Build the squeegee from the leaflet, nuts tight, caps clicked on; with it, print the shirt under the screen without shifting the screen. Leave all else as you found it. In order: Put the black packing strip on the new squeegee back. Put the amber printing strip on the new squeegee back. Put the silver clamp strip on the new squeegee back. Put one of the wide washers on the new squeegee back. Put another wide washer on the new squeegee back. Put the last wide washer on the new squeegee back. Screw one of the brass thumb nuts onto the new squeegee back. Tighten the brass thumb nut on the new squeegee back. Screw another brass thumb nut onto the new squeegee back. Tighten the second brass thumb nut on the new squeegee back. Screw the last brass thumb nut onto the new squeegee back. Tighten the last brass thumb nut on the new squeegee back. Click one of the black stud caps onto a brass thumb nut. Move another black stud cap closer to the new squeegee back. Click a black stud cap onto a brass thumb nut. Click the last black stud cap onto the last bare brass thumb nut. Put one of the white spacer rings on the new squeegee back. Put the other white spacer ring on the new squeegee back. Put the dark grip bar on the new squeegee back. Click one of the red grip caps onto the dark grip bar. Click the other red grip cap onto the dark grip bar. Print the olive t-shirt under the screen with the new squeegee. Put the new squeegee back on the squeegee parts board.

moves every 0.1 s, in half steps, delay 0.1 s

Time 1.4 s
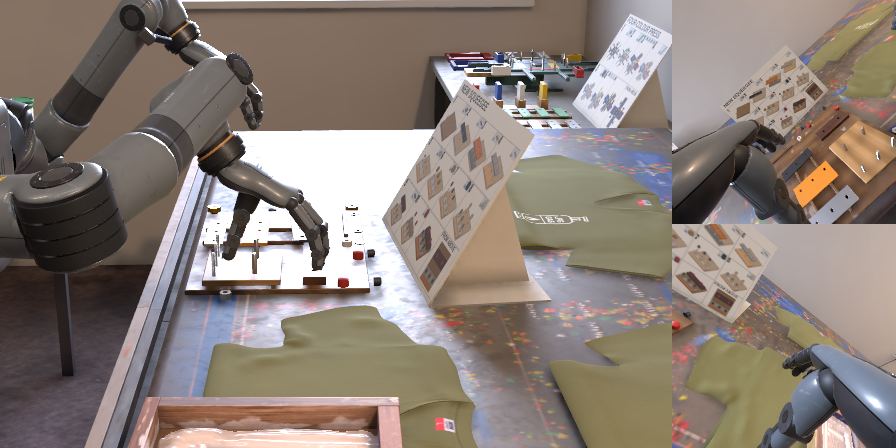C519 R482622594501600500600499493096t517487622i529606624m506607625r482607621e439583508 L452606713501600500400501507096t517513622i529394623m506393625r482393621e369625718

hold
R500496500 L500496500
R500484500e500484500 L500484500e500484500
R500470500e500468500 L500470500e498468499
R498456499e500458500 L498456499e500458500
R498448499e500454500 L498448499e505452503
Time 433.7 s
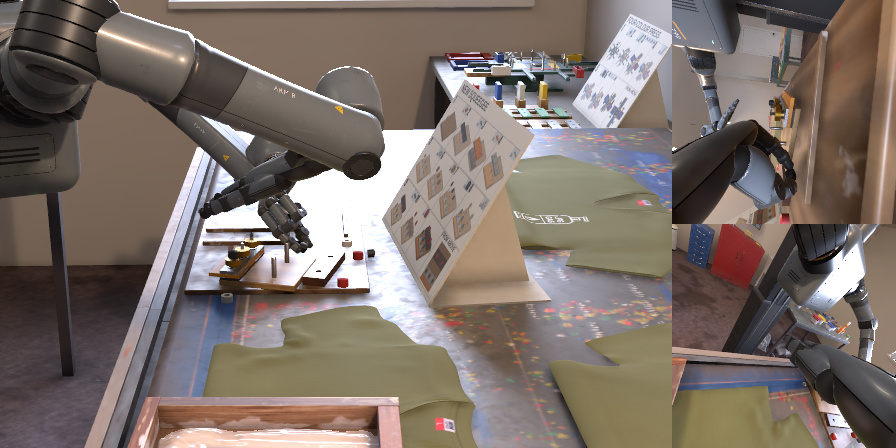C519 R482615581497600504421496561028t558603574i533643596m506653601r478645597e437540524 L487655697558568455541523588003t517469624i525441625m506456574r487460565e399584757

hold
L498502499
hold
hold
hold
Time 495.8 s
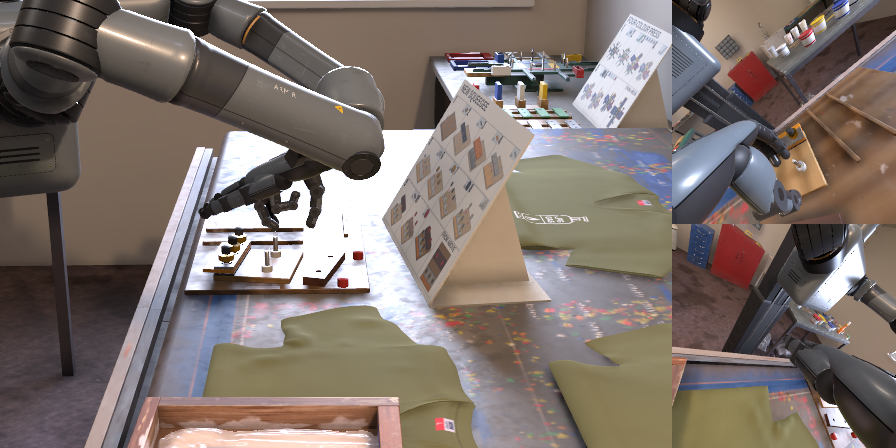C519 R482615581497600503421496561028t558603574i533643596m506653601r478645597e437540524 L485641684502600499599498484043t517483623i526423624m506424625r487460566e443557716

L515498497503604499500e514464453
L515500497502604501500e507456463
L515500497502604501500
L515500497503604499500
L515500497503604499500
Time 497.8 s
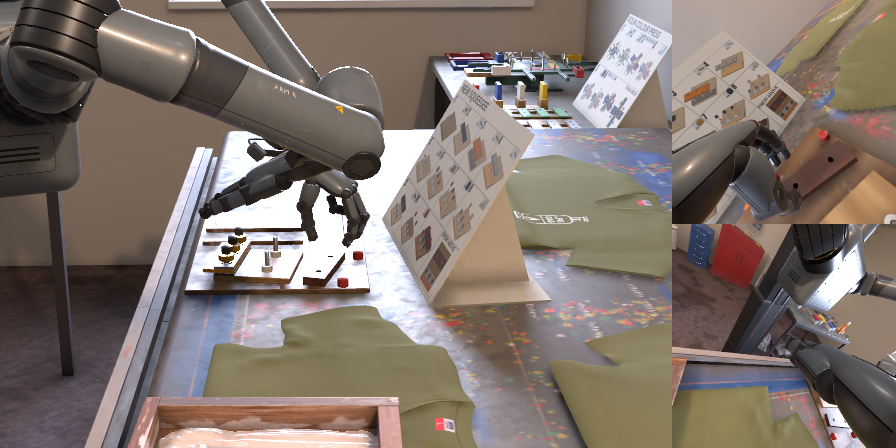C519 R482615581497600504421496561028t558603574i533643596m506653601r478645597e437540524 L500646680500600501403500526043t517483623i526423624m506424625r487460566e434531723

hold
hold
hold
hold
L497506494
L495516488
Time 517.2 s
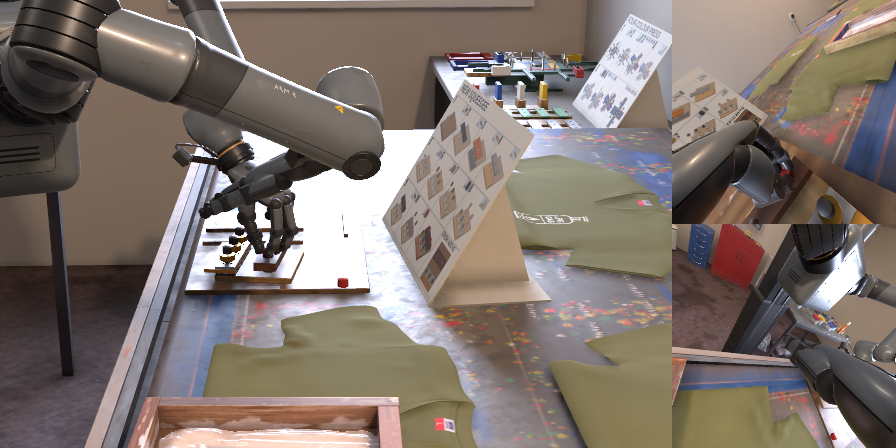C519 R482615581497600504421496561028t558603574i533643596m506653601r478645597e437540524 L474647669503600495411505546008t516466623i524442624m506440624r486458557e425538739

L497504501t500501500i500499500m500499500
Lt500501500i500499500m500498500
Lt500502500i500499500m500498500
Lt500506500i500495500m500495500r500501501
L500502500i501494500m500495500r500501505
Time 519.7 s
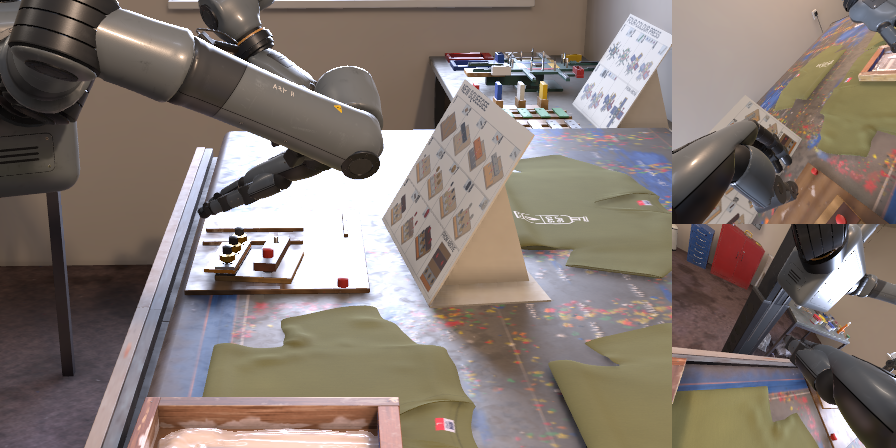C519 R482615581497600503421496561028t558603574i533643596m506653601r478645597e437540524 L488601666501600497404502529021t517472623i525434624m506434624r487460566e415532745

L577534485504474502500
L550568491504482500500e555514458
L527590497503488499500
L513600501501494498500
L509602500501496498500
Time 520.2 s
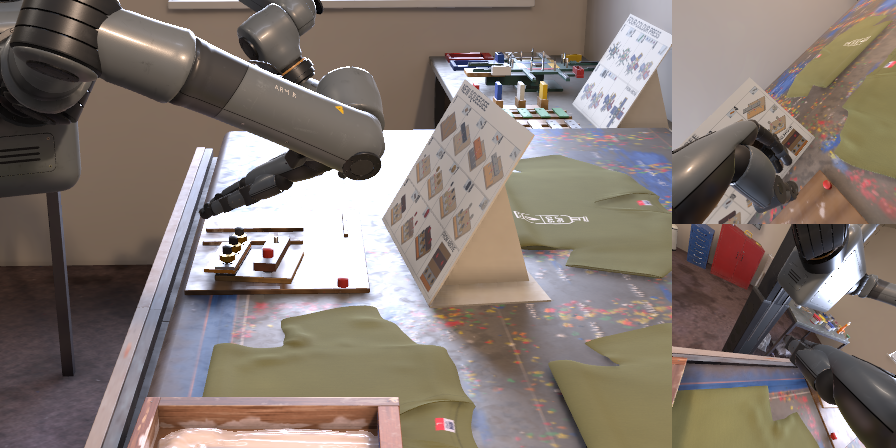C519 R482615581497600503421496561028t558603574i533643596m506653601r478645597e437540524 L501618663499600499401499514021t517472623i525434624m506434624r487460566e429538735

L510604499501496498500
L511602497501496498500
L508594498501496498500e527562485
L505580498e521556487
L504552500
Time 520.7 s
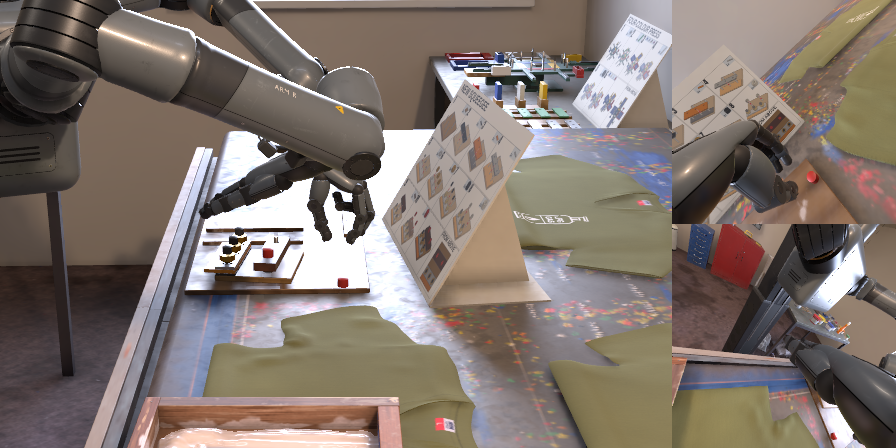C519 R482615581497600504421496561028t558603574i533643596m506653601r478645597e437539524 L504643663500600500401500511021t517472623i525434624m506434624r487460566e436552730

L503526499
L500510500500498500500
hold
hold
hold
hold
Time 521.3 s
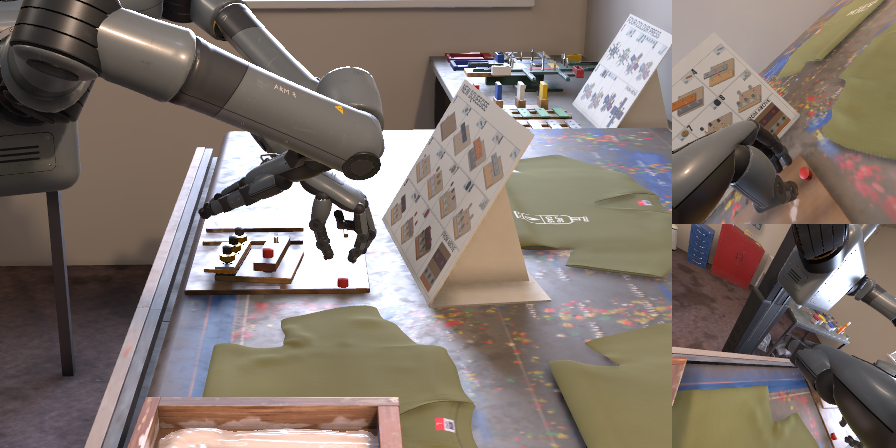C519 R482615581497600504421496561028t558603574i533643596m506653601r478645597e437539524 L504647663500600500401500510021t517472623i525434624m506434624r487460566e437554729

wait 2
L500506496
L501512489
L502522483
L503530481
L502530485
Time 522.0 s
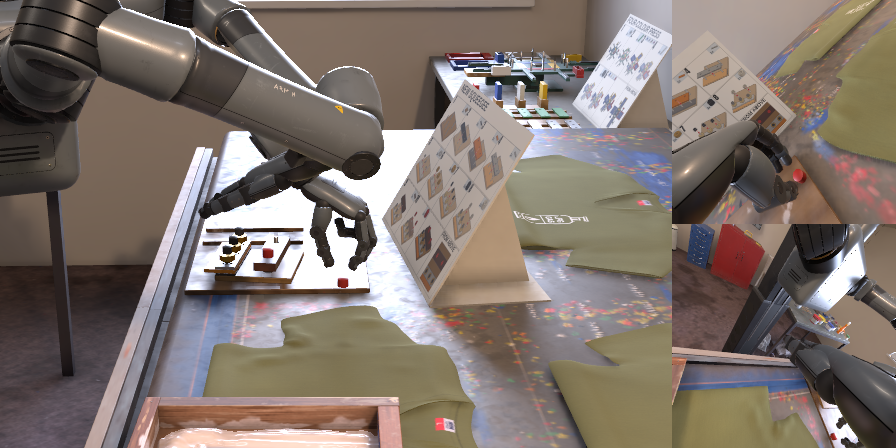C519 R482615581497600504421496561028t558603574i533643596m506653601r478645597e437539524 L505651659500600500401500510021t517472623i525434624m506434624r487460566e439557726

L499524493
L500514500
L499510502t500498500i500502500m500502500
Lt500496500i500504500m500504500
Lt500496500i500504500m500504500
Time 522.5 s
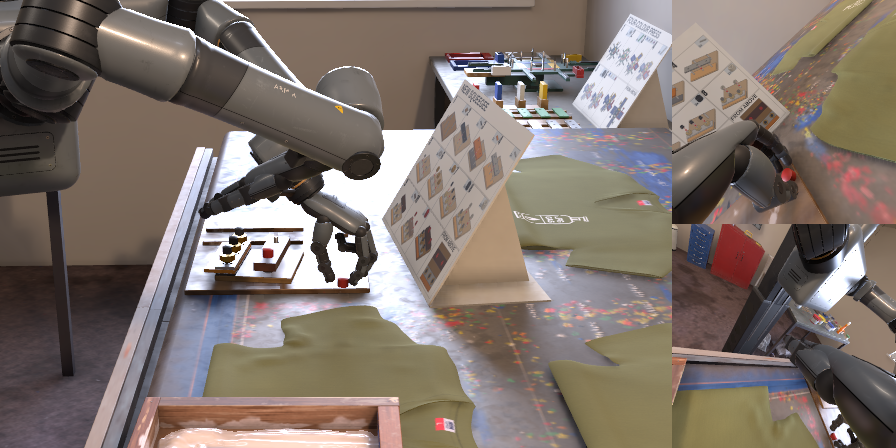C519 R482615581497600503421496561028t558603574i533643596m506653601r478645597e437539524 L505655659500600500401500510018t517471623i525436624m506436624r487460566e440560725

Lt500496500i500504500m500504500
Lt500496500i500504500m500504500
Lt500498500i500505500m500505500
Lt500499500i500501500m500501500
Lt500495498i500502499m500501499r500500499
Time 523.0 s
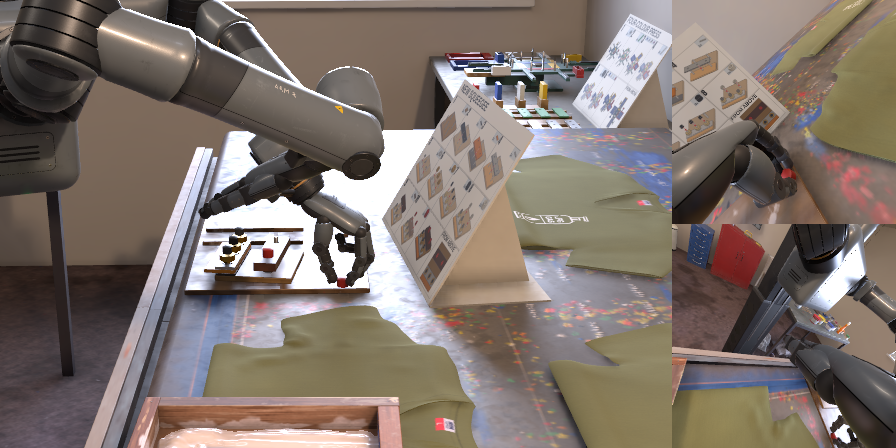C519 R482615581497600504421496561028t558603574i533643596m506653601r478645597e437539524 L505655659500600500401500510012t517469624i525440625m506441625r487460566e440560725

Lt501490497i500503498m500502498r500500497
Lt501489497i500504498m500504498
Li500505498m500505498r500500497
Lr500500497
hold
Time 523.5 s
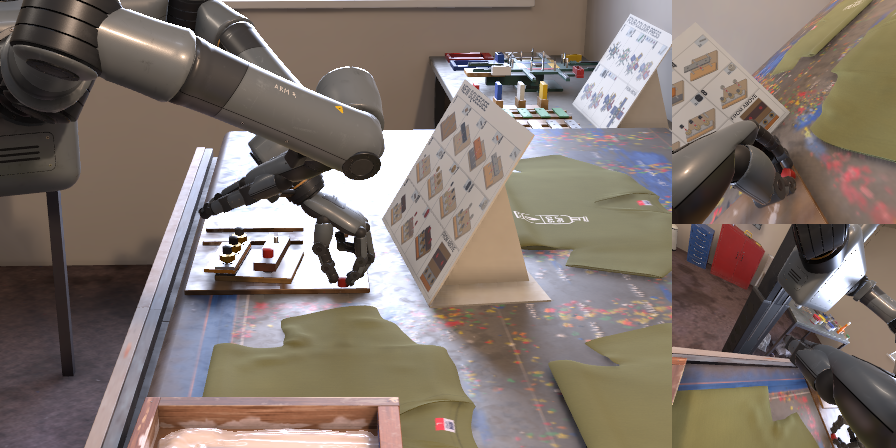C519 R482615581497600504421496561028t558603574i533643596m506653601r478645597e437539524 L505655659500600500401500510010t517467623i525440624m506440624r487460562e440560725

Lr500500497
hold
Lr500499497
L500496500
L497492501
L493480505r500499499
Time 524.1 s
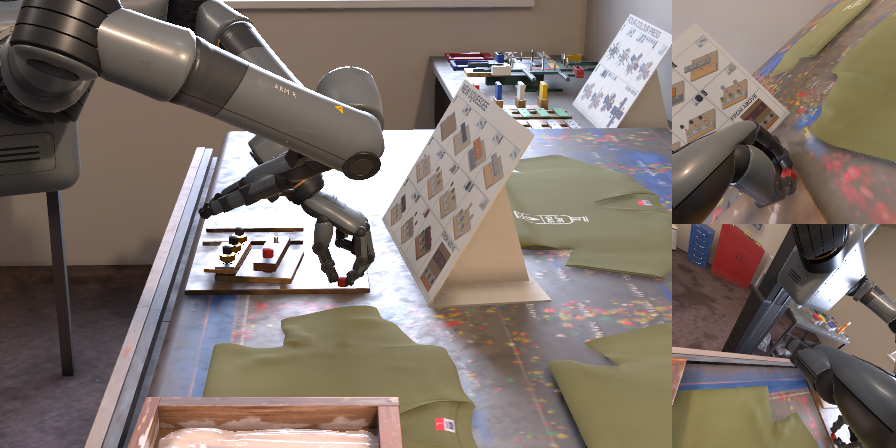C519 R482615581497600504421496561028t558603574i533643596m506653601r478645597e437539524 L504654659500600500401500510010t517467623i525440624m506440624r487459558e439559725

L485466515
L469454531
L452448546500502500500r500499499
L437454561
L428466568500502500500
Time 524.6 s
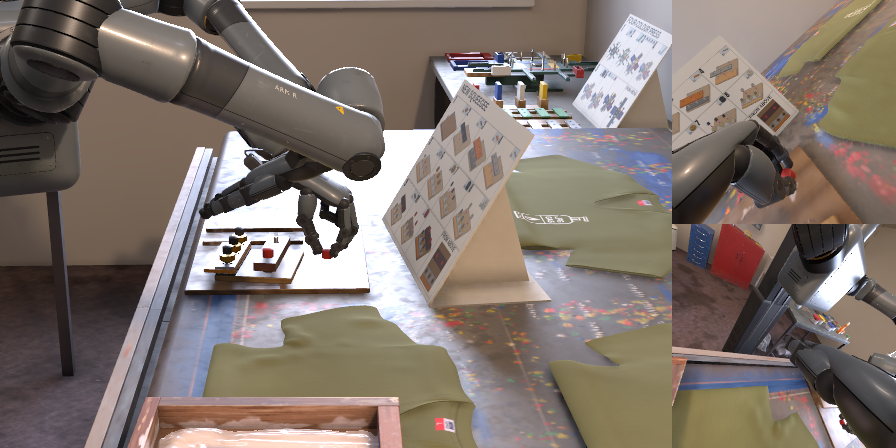C519 R482615581497600504421495561028t558603574i533643596m506653601r478645597e437539524 L495643668500600500401500511010t517467623i525440624m506440624r486458557e431550737

L426482569
L430492564499502502500
L440504556501502503500
L452510546501502503500
L468508528
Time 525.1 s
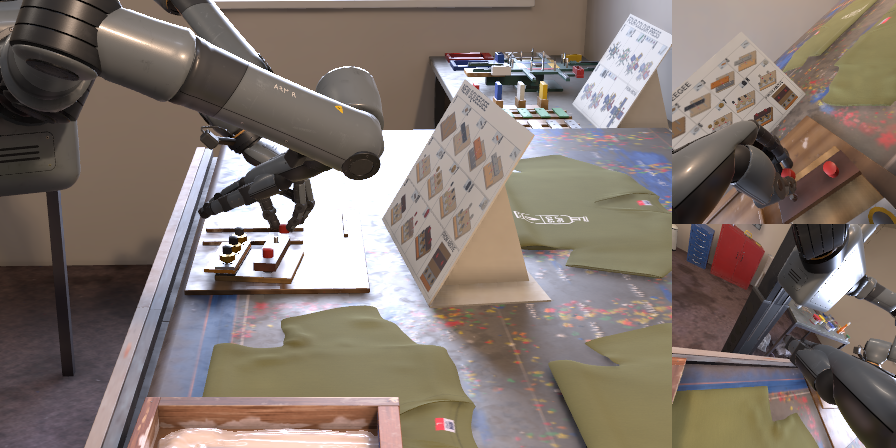C519 R482615581497600504421495561028t558603574i533643596m506653601r478645597e437539524 L478642684500600500401500513010t517467623i525440624m506440624r486457556e414545751

L483504514
hold
hold
hold
hold
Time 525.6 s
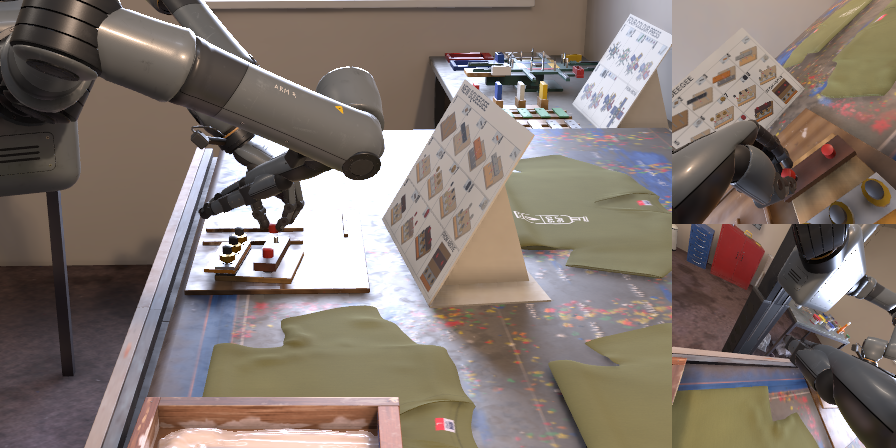C519 R482615581497600504421496561028t558603574i533643596m506653601r478645597e437539524 L476642686500600500401500513010t517467623i525440624m506440624r486457556e412545752

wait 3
L502502501503500499500
L504506502
L504508502503500499500
L502508501
hold
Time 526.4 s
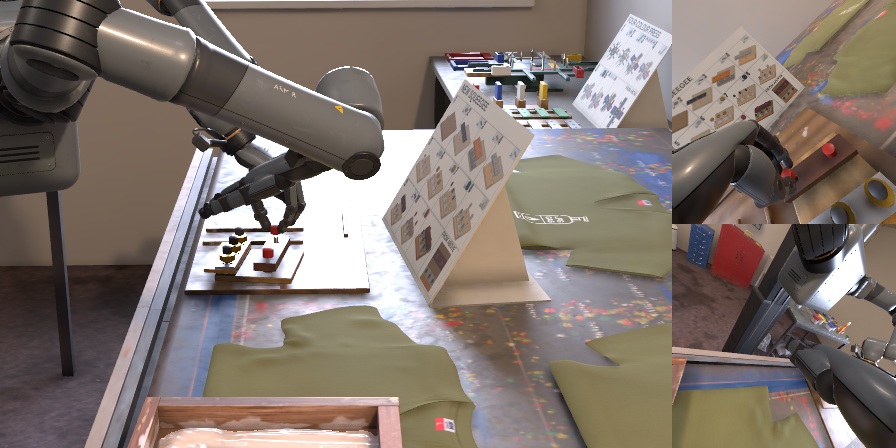C519 R482615581497600504421496561028t558603574i533643596m506653601r478645597e437539524 L477643686500600502401500513010t517467623i525440624m506440624r486457556e413546751

hold
L500500500
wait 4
L500502500
L499504497
L499506497
L500506500
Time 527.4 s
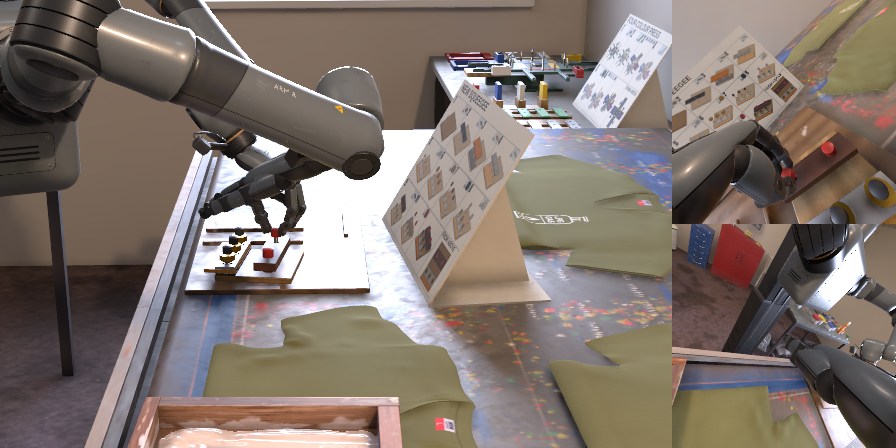C519 R482615581497600504421496561028t558603574i533643596m506653601r478645597e437539524 L477644686500600502401500513010t517467623i525440624m506440624r486457556e413546751

L500504500
L500502500
hold
hold
L500502500t502481493i499509497m500509496r500500501
L500504500t504469486i499515494m500515492
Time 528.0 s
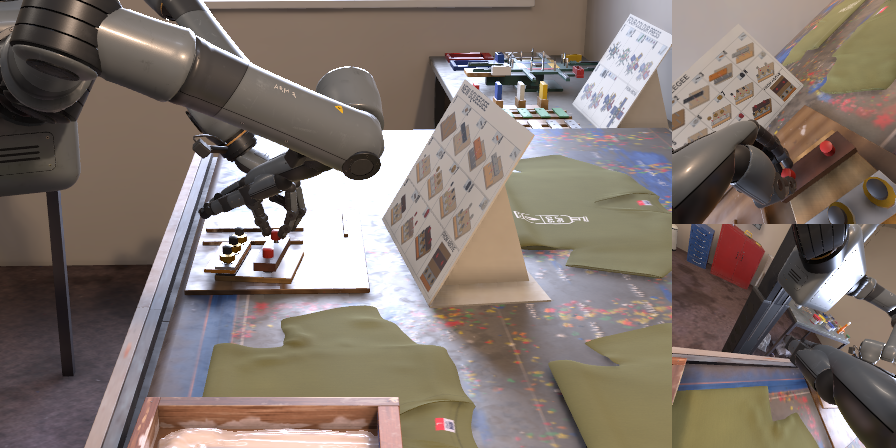C519 R482615581497600504421496561028t558603574i533643596m506653601r478645597e437539524 L477645686500600502401500513010t517467623i525440624m506441624r486457556e414547751

L500508500t505464482i498519493m500517491
L500510500m500518490
L500510500r500500499
L500510500
L500514500i499518492
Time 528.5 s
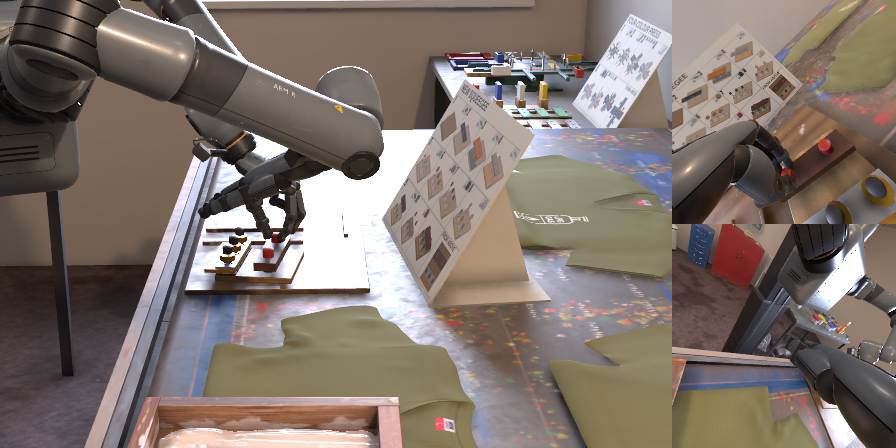C519 R482615581497600504421496561028t558603574i533643596m506653601r478645597e437539524 L477647686501600502401500513007t517465623i525441624m506441624r486457557e414548751

L500518500
L500518500
L499520502t505465482m500517492
hold
hold
L499516502
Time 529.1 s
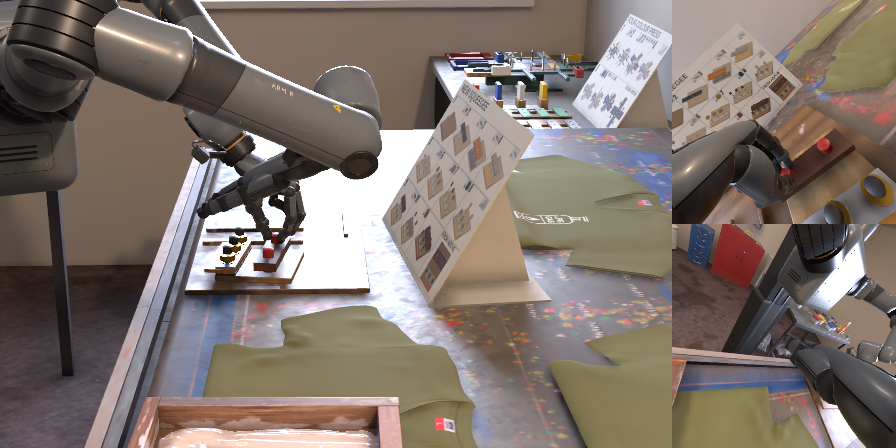C519 R481615581497600504421496561028t558603574i533643596m506653601r478645597e437539524 L477647686501600502401501513007t517465623i525442624m506441624r486457556e414549751

L499512502
L502506501
L502500501
L500496500
L500494500
hold
